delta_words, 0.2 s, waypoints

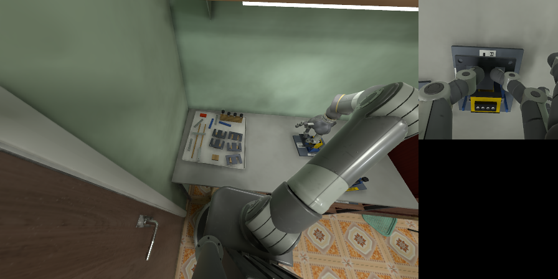R 612 733 473, 0 100 0, 3 0 100, 8, tips 0 -18 177, 30 95 177, 0 13 179, -30 94 176. Base. Camera 835, 0 85 53, 100 0 0

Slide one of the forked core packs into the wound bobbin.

R left 2 down 20 away 2 tipaway 0 close 8t500512495i500500500m500482492r500500500 B500500500
